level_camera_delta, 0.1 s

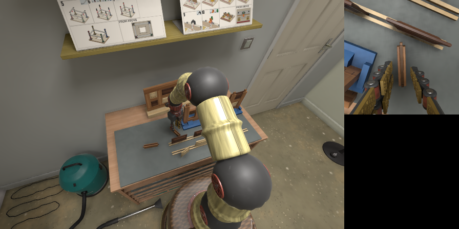R 25 854 552, 2 100 -1, -73 1 -68, 33. Camera 945, 0 79 61, 100 0 0

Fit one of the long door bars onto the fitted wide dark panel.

R497503500500501501500
